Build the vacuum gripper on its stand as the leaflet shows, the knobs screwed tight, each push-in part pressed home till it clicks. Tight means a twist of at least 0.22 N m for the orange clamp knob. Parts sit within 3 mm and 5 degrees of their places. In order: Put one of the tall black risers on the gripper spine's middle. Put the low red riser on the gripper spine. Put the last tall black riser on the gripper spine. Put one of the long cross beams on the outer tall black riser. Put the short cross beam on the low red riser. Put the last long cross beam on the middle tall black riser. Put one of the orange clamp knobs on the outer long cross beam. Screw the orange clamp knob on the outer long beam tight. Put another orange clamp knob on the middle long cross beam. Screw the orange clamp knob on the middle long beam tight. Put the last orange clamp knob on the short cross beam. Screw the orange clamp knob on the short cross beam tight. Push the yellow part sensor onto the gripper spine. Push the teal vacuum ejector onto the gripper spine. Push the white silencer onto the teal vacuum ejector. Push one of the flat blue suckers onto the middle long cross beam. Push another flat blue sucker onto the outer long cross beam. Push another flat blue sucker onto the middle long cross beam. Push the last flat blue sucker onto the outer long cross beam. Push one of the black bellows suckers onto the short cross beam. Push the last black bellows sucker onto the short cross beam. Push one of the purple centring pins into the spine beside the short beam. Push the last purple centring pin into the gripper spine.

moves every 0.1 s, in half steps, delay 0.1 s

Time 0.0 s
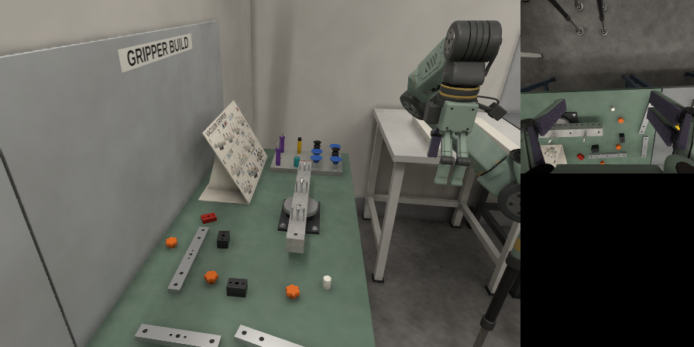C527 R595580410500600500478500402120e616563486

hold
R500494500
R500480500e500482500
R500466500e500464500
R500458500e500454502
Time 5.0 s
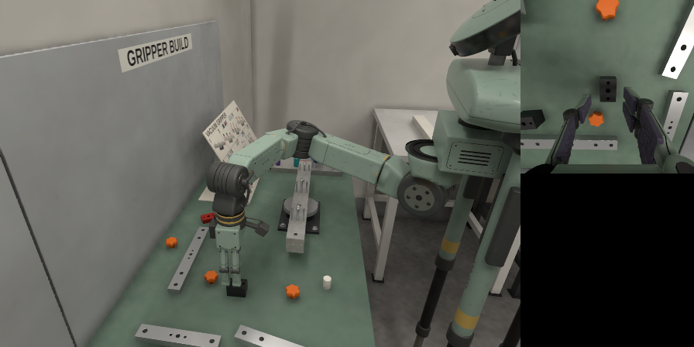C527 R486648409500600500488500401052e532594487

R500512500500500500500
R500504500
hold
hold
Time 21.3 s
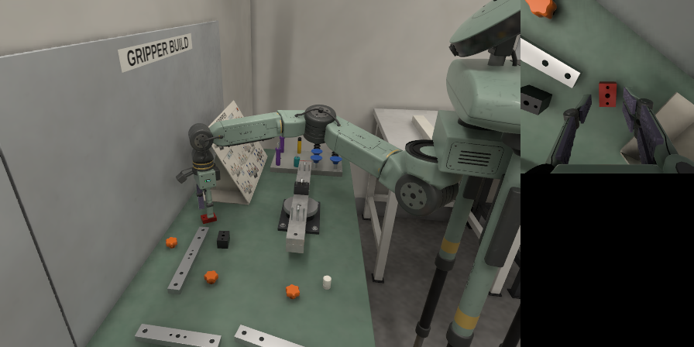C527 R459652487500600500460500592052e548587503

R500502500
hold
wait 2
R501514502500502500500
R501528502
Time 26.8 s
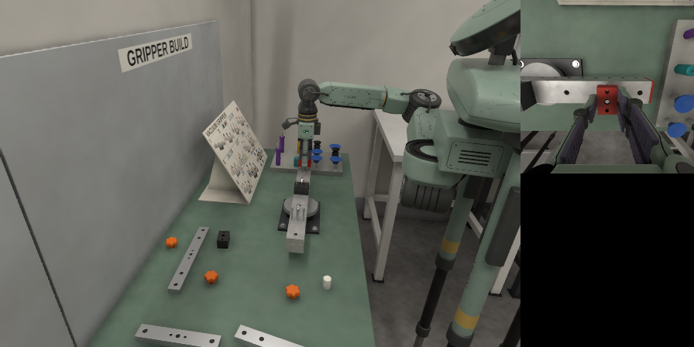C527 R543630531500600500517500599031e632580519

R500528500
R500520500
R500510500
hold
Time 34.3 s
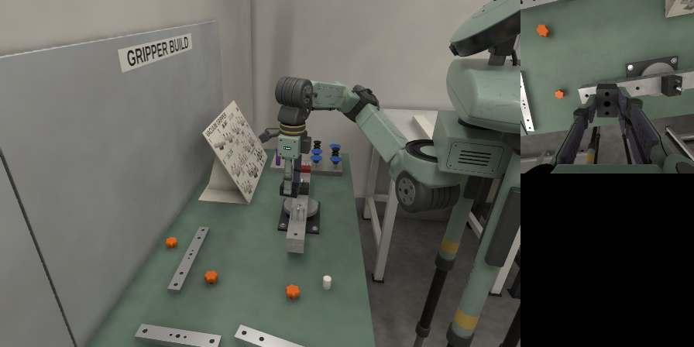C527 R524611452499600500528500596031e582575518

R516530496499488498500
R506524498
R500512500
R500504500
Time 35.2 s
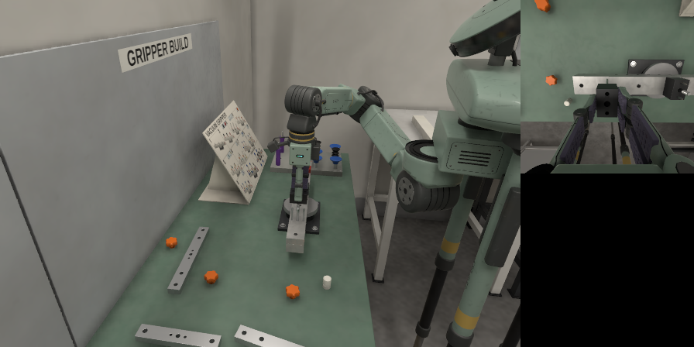C527 R529617452500600500517500599031e586577519

R500526500
R500528500
R500532500
R500540500
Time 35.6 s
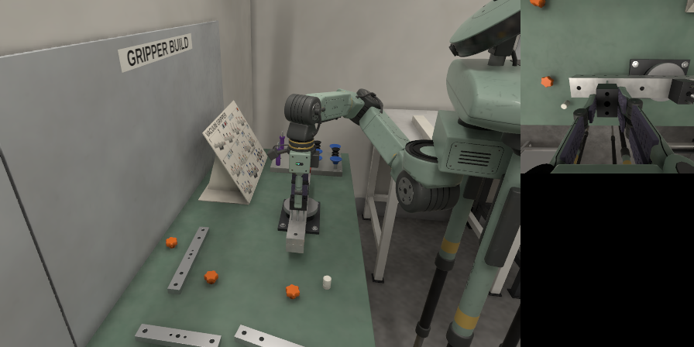C527 R529623452500600500517500599031e586580520

R500544500
R500540500
R500528500
R500512500
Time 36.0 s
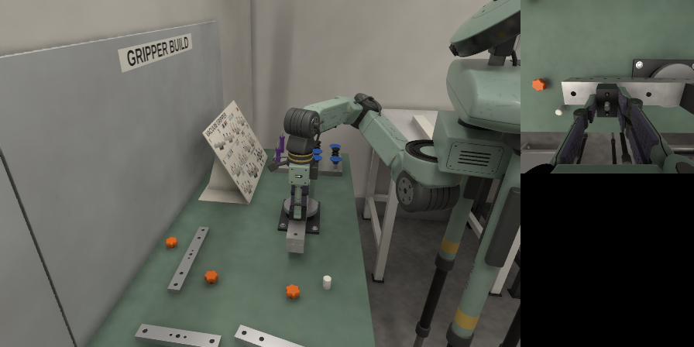C527 R529632452500600500517500599031e586583521

R500502500
hold
hold
R500502500500500500515
hold
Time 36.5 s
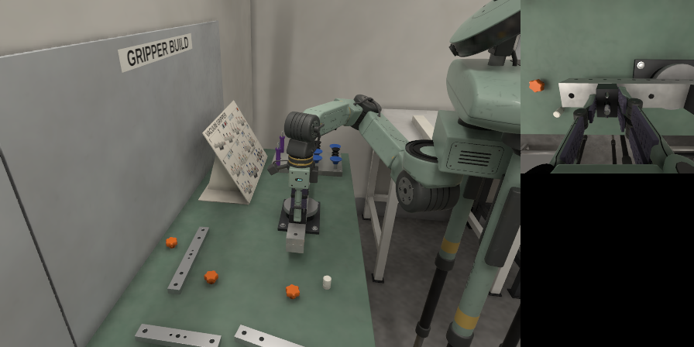C527 R529632452500600500517500599031e586584521

hold
hold
hold
hold
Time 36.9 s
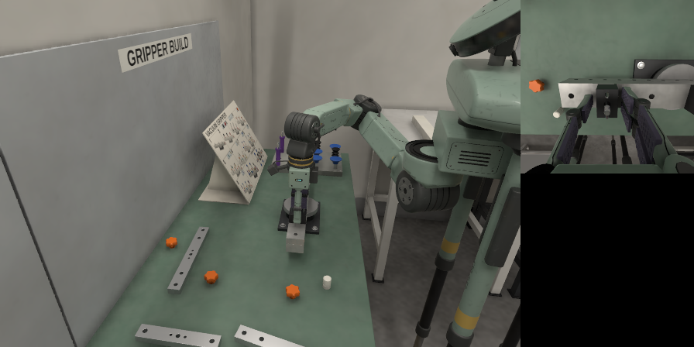C527 R529633452500600500517500599046e586584521

R500490500
R500474500
R500450500
R499430496
R498428477500502500506
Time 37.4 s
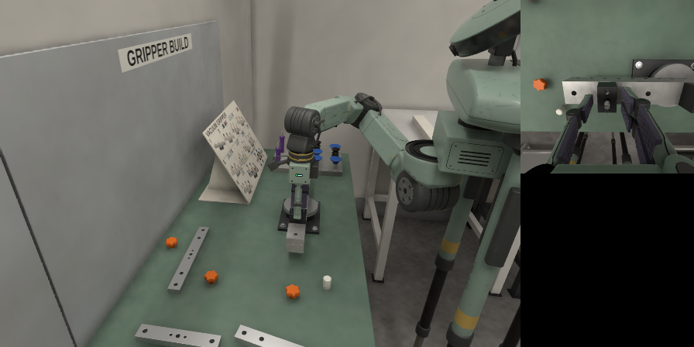C527 R529625452500600500517500599046e586579520

R496448446500504500500
R492480414502506499500e433454461
R489508387501508497500e407460449
R487528377499508498500e385488441
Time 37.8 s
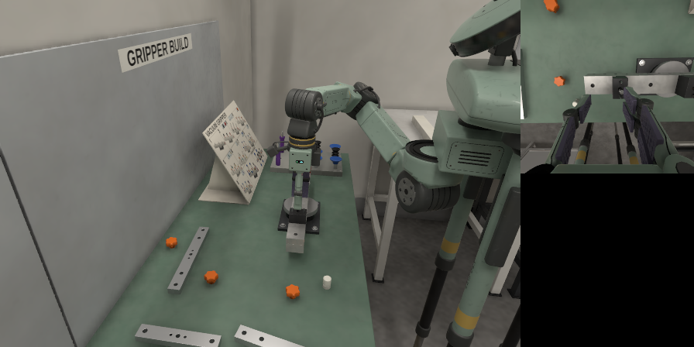C527 R528617439500600501520499598052e573570512

R487536371498508501500e372512434
R488540372498510501500e375522426
R489542370498510501500e379524412
R489542374498508501500e391528405
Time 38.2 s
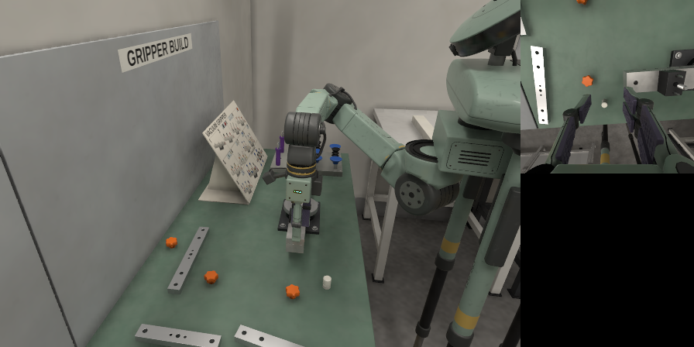C527 R525623416500600501526499597052e553571501

R488544373498508501500e403518395
R489546376498510501500e423506392
R488550373499510503500e433500386
R488554385499508503500e446510392
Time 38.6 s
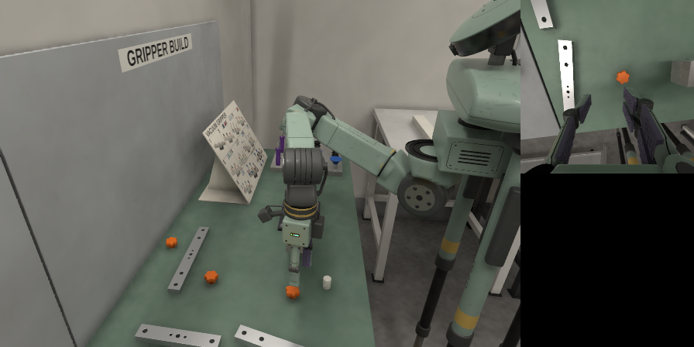C527 R523633387501600501533499594052e530574473

R491558397498506501500
R493558422496506501500
R494558447
R496552472
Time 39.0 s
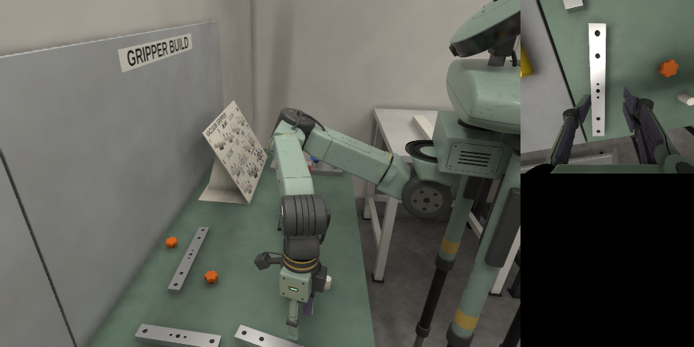C527 R521644369501600501537499593052e523577459

R498538490
R499522498
hold
hold
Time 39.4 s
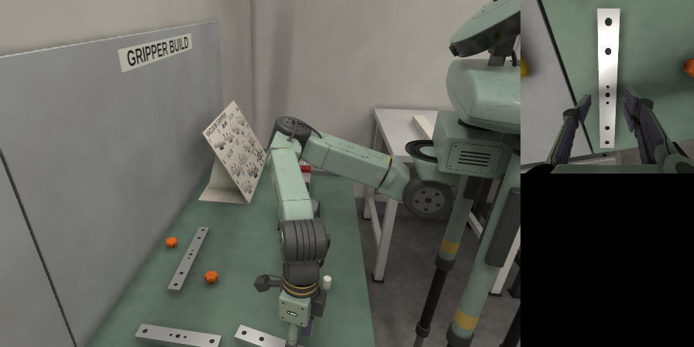C527 R521652365500600500537500593052e521581455

R500500500
hold
hold
R498516501
R499530503500502500500
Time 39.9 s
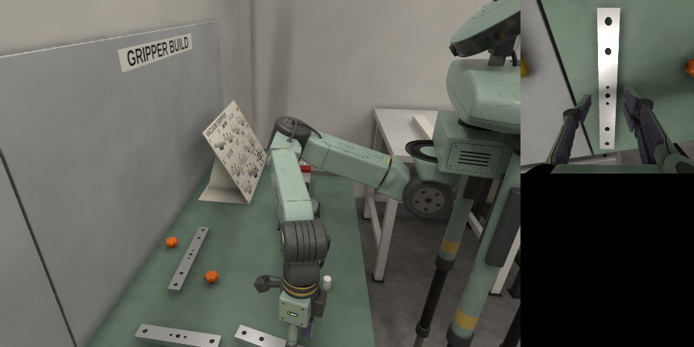C527 R521652365500600500537500593052e521581455

R501532502
R500526500
R500514500
hold
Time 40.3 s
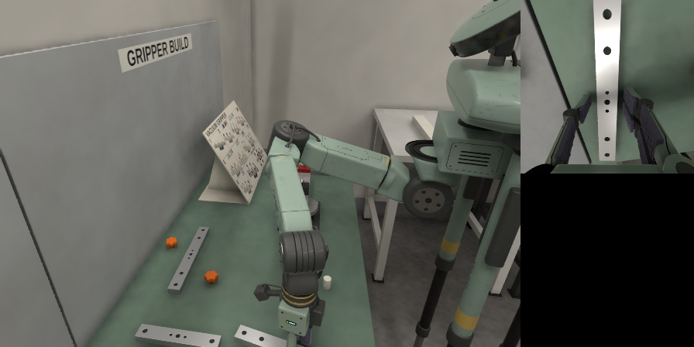C527 R520658366500600500538500593052e520583455

hold
R500500500500500500468
hold
hold
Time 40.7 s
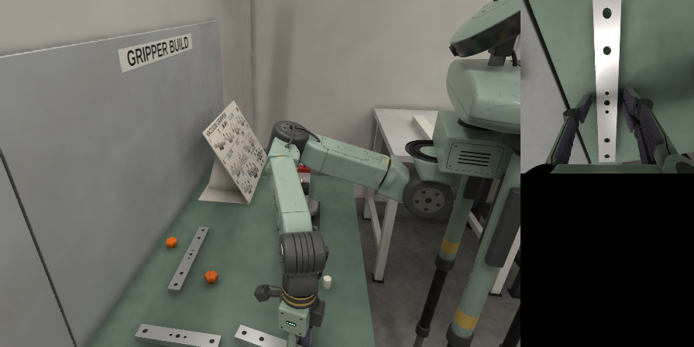C527 R520658366500600500538500593050e520583455

hold
hold
hold
hold
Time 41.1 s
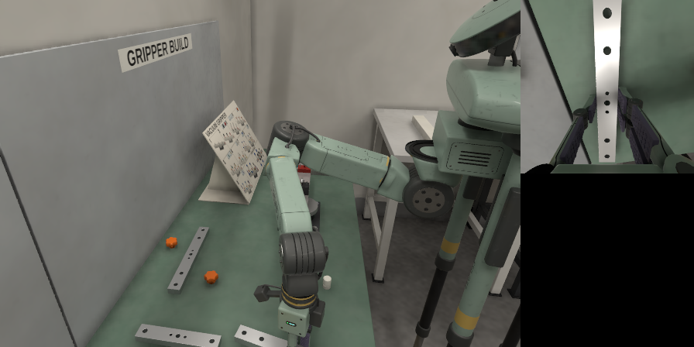C527 R520658366500600500538500593032e520583455

hold
hold
hold
R501486502
R502468506
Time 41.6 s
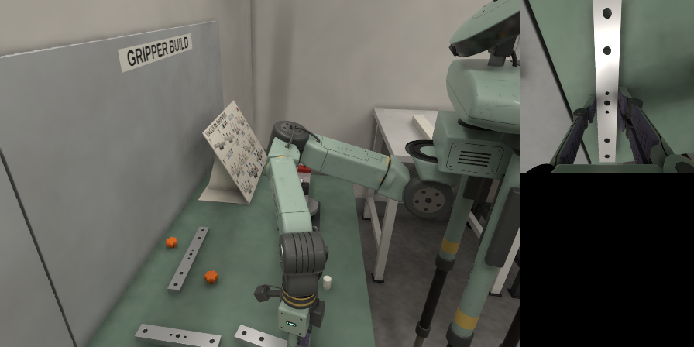C527 R520658366500600500538500593031e521583455

R503444525500498500500
R503428550500496500500
R504420577500494500500e535470579
R509424595502494499500e544474593
